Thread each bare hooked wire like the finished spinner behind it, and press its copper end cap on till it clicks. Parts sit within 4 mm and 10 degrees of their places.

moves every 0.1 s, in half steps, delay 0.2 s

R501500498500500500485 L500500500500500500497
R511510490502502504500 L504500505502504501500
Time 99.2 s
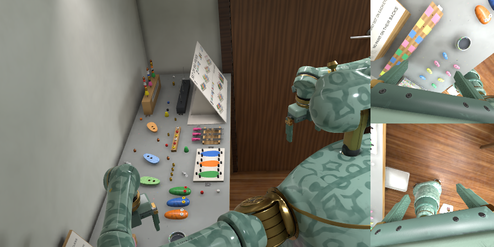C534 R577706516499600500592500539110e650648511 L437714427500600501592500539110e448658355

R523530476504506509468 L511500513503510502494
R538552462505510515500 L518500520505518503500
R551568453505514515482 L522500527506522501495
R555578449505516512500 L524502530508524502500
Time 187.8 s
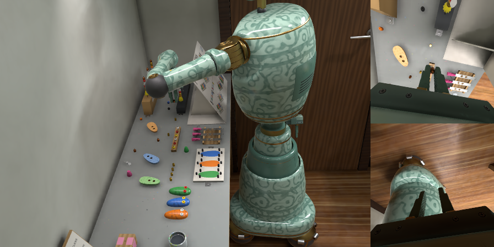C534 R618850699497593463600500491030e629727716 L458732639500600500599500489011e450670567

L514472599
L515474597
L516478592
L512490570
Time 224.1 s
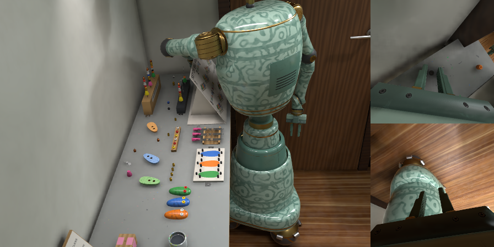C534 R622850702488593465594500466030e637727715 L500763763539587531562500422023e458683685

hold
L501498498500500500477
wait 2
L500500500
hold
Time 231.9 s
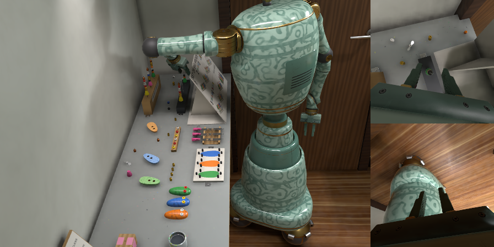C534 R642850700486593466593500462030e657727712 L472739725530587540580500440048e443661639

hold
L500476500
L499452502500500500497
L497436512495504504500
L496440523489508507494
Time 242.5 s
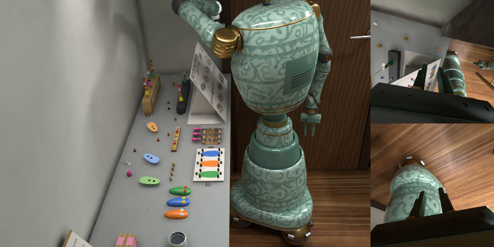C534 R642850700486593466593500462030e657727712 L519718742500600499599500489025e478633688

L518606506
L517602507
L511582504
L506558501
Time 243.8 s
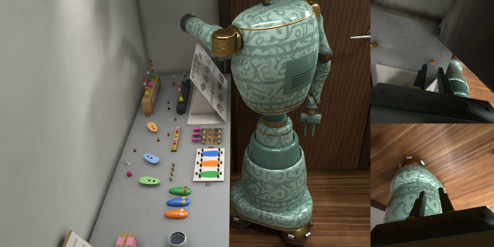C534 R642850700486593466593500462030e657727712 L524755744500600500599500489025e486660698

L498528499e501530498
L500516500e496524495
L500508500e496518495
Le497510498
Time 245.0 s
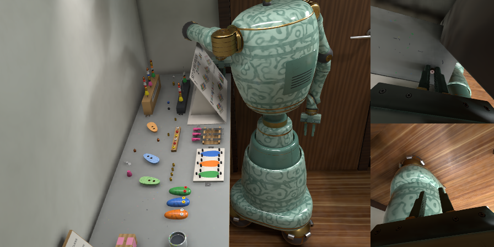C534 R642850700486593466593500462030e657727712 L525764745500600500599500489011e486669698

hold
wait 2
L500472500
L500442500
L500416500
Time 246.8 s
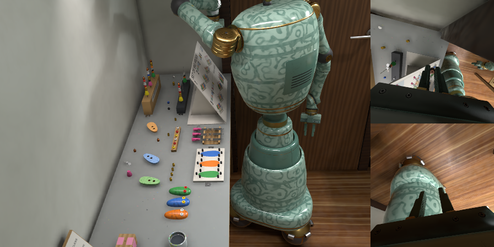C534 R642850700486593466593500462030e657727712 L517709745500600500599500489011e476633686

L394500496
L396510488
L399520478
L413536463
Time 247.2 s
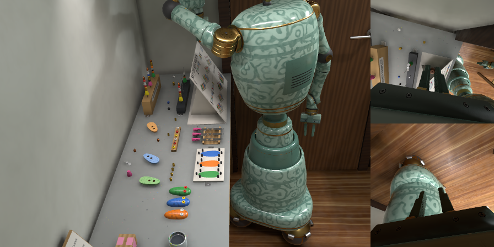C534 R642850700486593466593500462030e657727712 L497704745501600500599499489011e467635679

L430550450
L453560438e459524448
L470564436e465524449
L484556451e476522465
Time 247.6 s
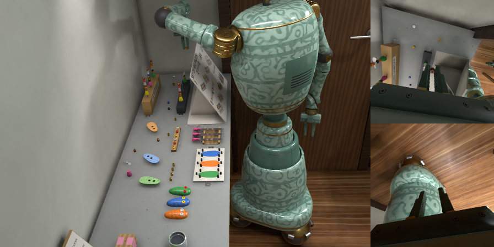C534 R642850700486593466593500462030e657727712 L477709739500600500599500489011e457641669

L491544472
L497524489
L500510496
hold
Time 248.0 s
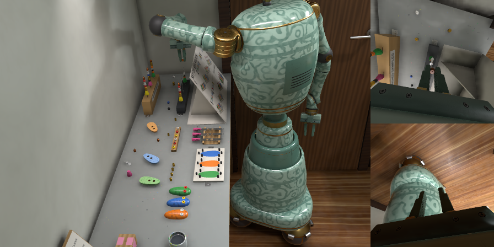C534 R642850700486593466593500462030e657727712 L471723728500600500599500489011e451645662

hold
hold
L499500490
L498502480
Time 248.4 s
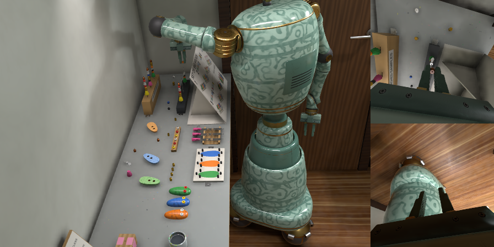C534 R642850700486593466593500462030e657727712 L471724727500600500599500489011e451646661

L498504480
L498506487
L501506494
L501506498
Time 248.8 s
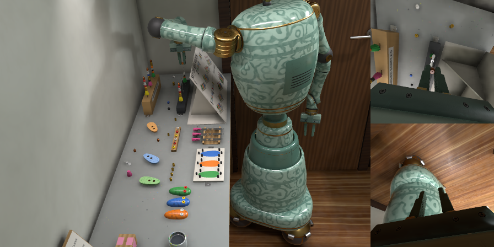C534 R642850700486593466593500462030e657727712 L470725724500600500599500489011e450646659

L500508500
L500510500
L500510500
L501510498
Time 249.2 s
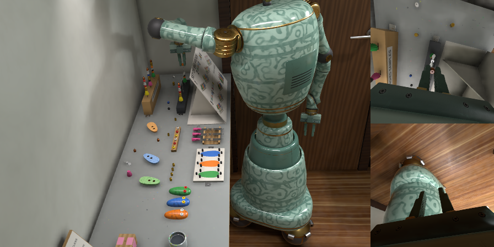C534 R642850700486593466593500462030e657727712 L470727724500600500599500489011e450647659

hold
hold
L500500500
hold
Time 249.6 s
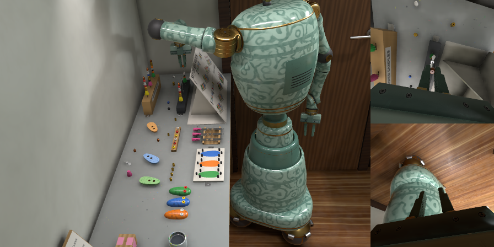C534 R642850700486593466593500462030e657727712 L470728724500600500599500489011e450648659

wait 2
L501520498
L501538498
L500544500
L500536500500500500512
L500520500
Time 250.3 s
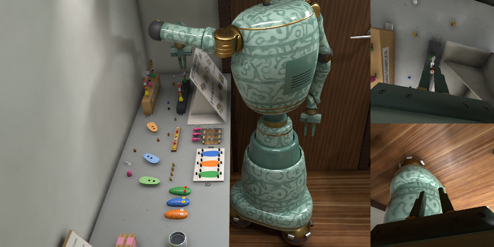C534 R642850700486593466593500462030e657727712 L470732724500600500599500489011e450650660

hold
hold
hold
hold
L501470498
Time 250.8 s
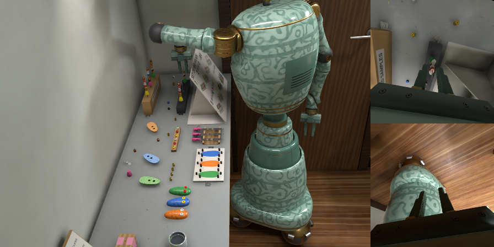C534 R642850700486593466593500462030e657727712 L470737724500600500599500489023e450653661

L500444500500498500500
L499438509497488501500
L498450520496474500500
L498472527496466500500
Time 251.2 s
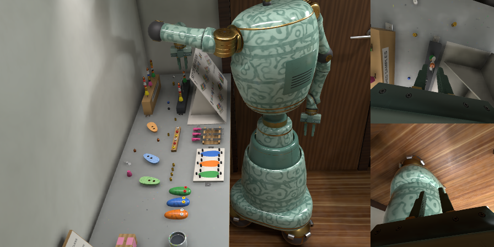C534 R642850700486593466593500462030e657727712 L470730724500600500600500490023e450650660

L500492528493464500500
L499500530493462500500
L499500530494462499500
L499500530495462497500
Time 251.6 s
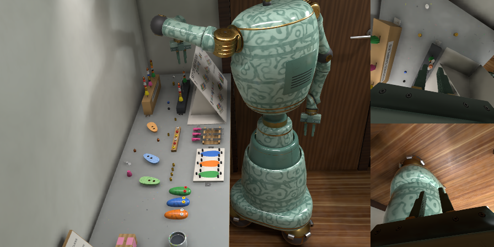C534 R642850700486593466593500462030e657727712 L470725730501600495599500514023e453646665

L497500529494462499500
L499500530496462500500
L500500528497462498500e516514528
L500500528495462497500e515522525
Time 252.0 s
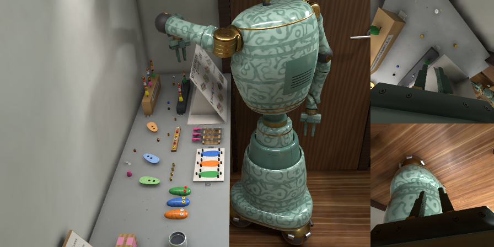C534 R642850700486593466593500462030e657727712 L469725736504600491591500542023e458646672

L499502530495462497500e515530522
L502504529496462495500
L504506528498462496500
L510510527498462496500e516526521
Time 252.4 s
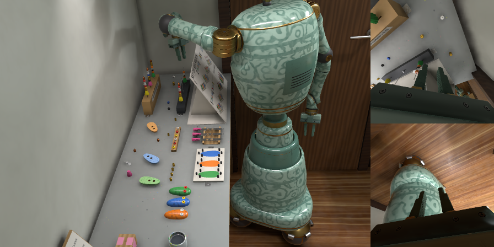C534 R642850700486593466593500462030e657727712 L469726741508599489578500562023e461651678

L516518523498462496503
L520528521496462495500
L526534520499462495500e512538516
L535544516499462495500
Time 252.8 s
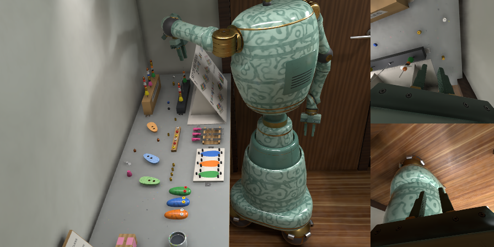C534 R642850700486593466593500462030e657727712 L471728747515598489558500582026e465656683

L540550512499462495500
L542556511499462495500
L542554511500464496500
L533550508500472496500
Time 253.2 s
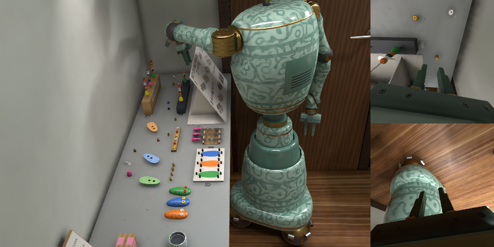C534 R642850700486593466593500462030e657727712 L479739751522597493529500596026e468663685

L521540503499482497500
L511522502501492498500
hold
hold
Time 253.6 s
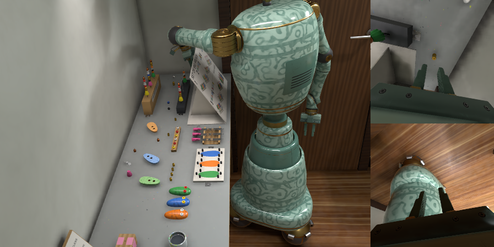C534 R642850700486593466593500462030e657727712 L485748752526597496512501599026e470669686

L500518500
L501540503
L501552503
L499548502
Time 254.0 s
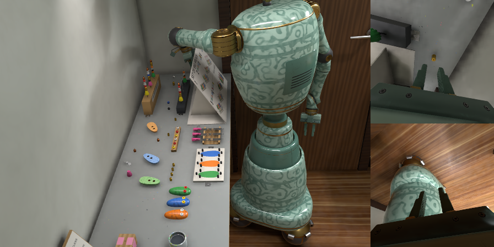C534 R642850700486593466593500462030e657727712 L486751752526597497512500599026e470670686

L501538498
L499528497
L500516500
L500508500
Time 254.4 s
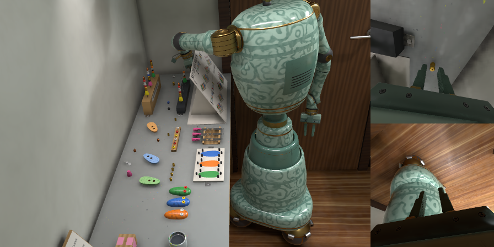C534 R642850700486593466593500462030e657727712 L486761753526597497512500599026e474678688

hold
hold
L500498500500500500474
hold
hold
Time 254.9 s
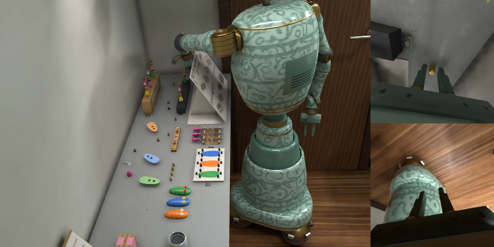C534 R642850700486593466593500462030e657727712 L486762753526597497512500599026e475680688

hold
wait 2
L500474500
L499444497e475454495
L497416494500506500500
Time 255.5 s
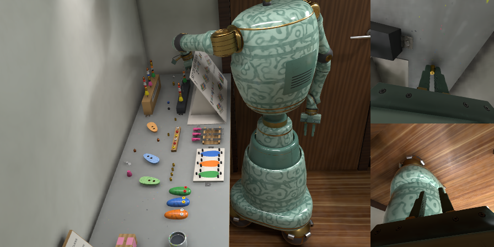C534 R642850700486593466593500462030e657727712 L486762753526597497512500599011e475680688

L495404488500514500500
L492404482498524499500
L489414475498532499500
L486424473498536499500
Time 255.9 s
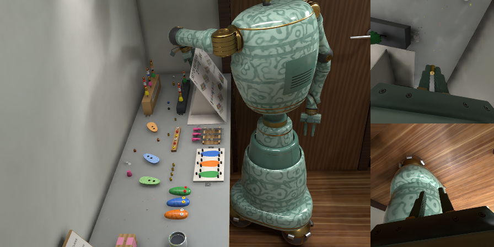C534 R642850700486593466593500462030e657727712 L485750752525597497514499599011e469668686

L484432472498538499500
L487444471498538499500
L486454473498538499500
L486466473498538499500
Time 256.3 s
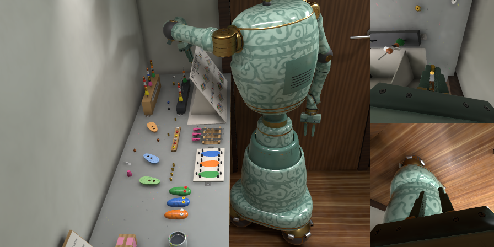C534 R642850700486593466593500462030e657727712 L482731747524597490539500592011e464659682

L484474472500538500500
L487484471500536500500
L484490472500536500500
L483492474498536499500
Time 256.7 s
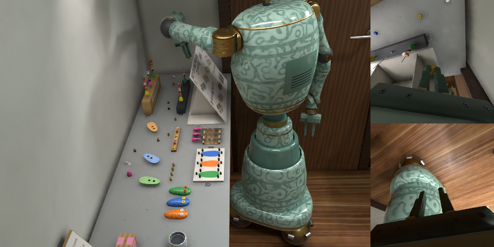C534 R642850700486593466593500462030e657727712 L479723741520597484563500578011e462656679

L485492475498536499500e493492492
L486494473499536502500
L486492473499538502500
L486494473500536500500
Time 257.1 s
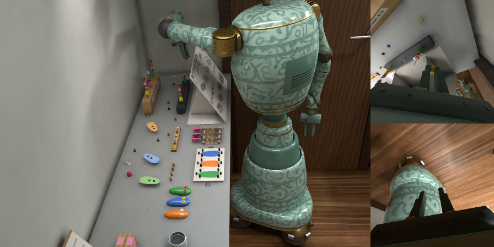C534 R642850700486593466593500462030e657727712 L476722736516596479581500559011e459655676

L486494473500536500500
L486494473498536499500
L485496475498534499500
L489506482500524500500
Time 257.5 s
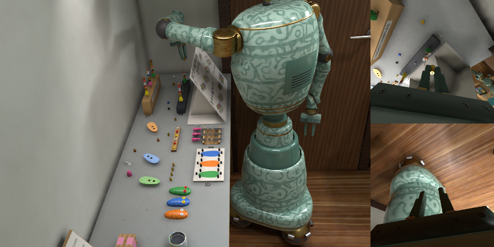C534 R642850700486593466593500462030e657727712 L473720730509597476594500535011e457654673

L493514489500516500500
L496512495
L499506497500504500500
hold
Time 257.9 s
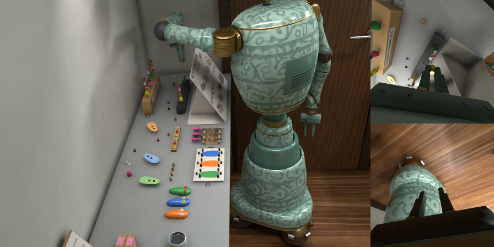C534 R642850700486593466593500462030e657727712 L470721726504597474599500516011e455655670

hold
hold
L502502492
L503504483
L502506485
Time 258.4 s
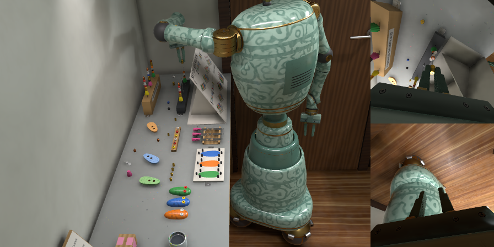C534 R642850700486593466593500462030e657727712 L470722726504597474599500515011e455656670

L501506494
L501508498
L502510501
L500512500
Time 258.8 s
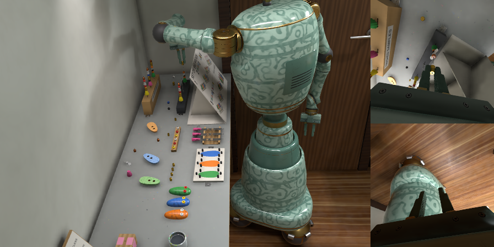C534 R642850700486593466593500462030e657727712 L470724724504597474599500515011e454656668

L500512500
hold
hold
hold
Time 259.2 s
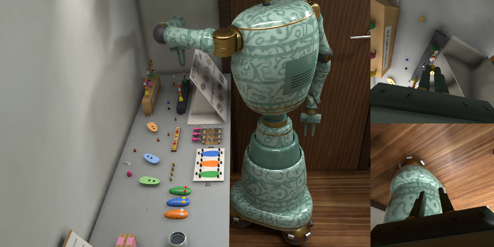C534 R642850700486593466593500462030e657727712 L470726724504597474599500515011e454658668

L501514498
L501528498
L500530500
L500524500500500500512
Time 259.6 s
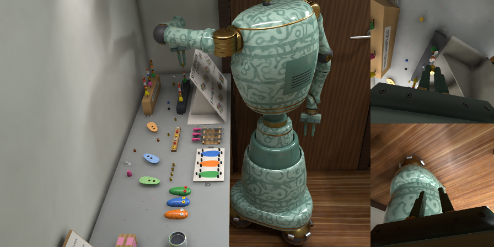C534 R642850700486593466593500462030e657727712 L470727724504597474599500515011e454658668

L501514498
hold
hold
hold
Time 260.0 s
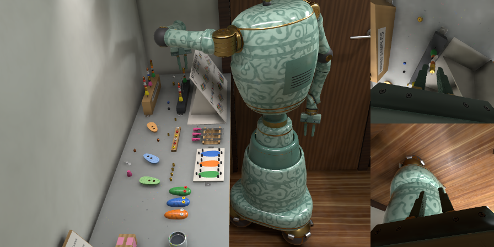C534 R642850700486593466593500462030e657727712 L470733724504596474599500515023e454662669

hold
L498472496
L495446488502498501500
L482444459506494501500
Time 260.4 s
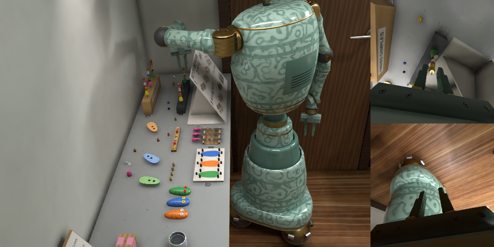C534 R642850700486593466593500462030e657727712 L470733724504597474599500515023e454662669

L467458425509488501500
L457466408509486501500
L457470403509486501500
L459474404508486502500
